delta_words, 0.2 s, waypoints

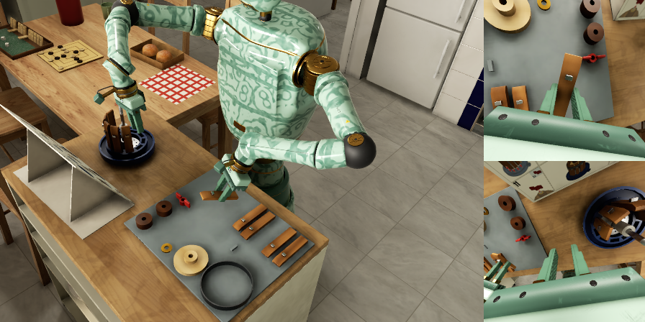R -302 834 1090, 14 99 -7, -64 14 75, 27. L -30 951 917, -42 90 -6, -41 -13 90, 27. Base. Camera 1033, 2 66 75, 100 -4 0

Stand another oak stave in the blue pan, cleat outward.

R right 27 up 5 near 30 tipnear 2 ccw 7 tipright 2 L left 16 up 12 away 1 tipnear 2 cw 5 tipleft 8 close 27 B500500500
